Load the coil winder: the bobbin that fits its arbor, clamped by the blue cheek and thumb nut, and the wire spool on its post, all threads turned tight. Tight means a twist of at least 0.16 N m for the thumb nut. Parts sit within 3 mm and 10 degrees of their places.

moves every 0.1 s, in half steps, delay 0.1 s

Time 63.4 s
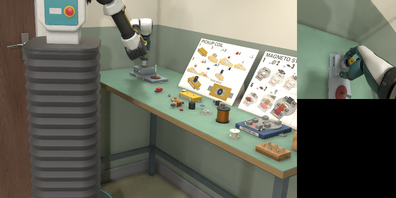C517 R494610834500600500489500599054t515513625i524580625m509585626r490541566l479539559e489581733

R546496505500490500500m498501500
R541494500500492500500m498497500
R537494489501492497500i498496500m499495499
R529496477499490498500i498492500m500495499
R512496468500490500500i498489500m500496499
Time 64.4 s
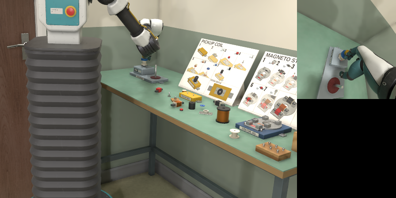C517 R501610827501600501471499596047t515513625i522574625m505576624r490541566l479539559e501577726

R461502508498488501500i501506500
R466502521498488501500m502508502
R483504532498488501500m502511503
R504502537498490501500m501512503
R523502533500490500500m500511502
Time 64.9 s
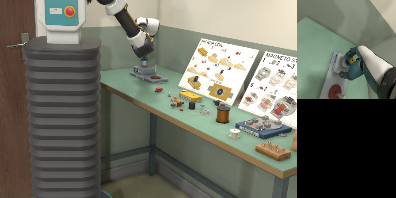C517 R495610832499600500461500592052t515513625i524580625m508580626r490541566l479539559e496578733

R537498525500490500500
R542496518500490500500m498501500
R539494513502490499500m498498499
R536494503501492497500m499495499
R532496492501494497500i498493500m500494499
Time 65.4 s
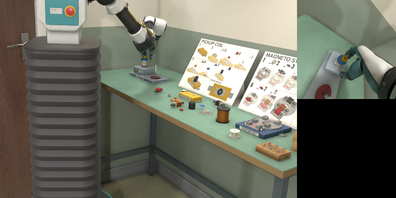C517 R504611837499600500452499588058t515513625i524587625m506585626r490541566l479539559e498572740

R523496487499496498500i499491500
R512498489i499489500
R502496495500498500500i500489500
R497496495
Ri501494499
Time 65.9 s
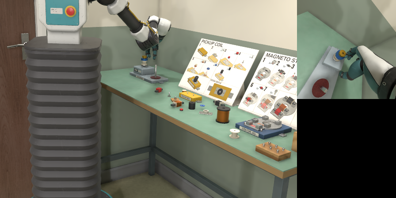C517 R508611836500600500450500587051t515513625i522578626m507581625r490541566l479539559e500570739

Ri501496499
R496496497i501498500
Ri501500500
R497496495i502501500
R494496481i502502500
